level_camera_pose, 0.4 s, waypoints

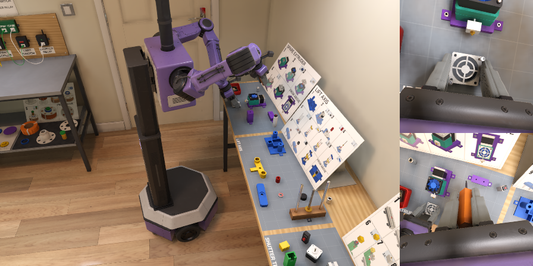R 288 885 1456, 38 89 25, 56 0 -83, 20. L 166 1101 1580, 49 87 5, 10 0 -100, 49. Base. Camera 1119, -3 64 77, 100 5 0
R572721614538589525556500417020 L542775645549587505510500400049 B500500500

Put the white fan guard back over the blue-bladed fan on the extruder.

R572721614538589525556500417000 L542771645549587505510500400039
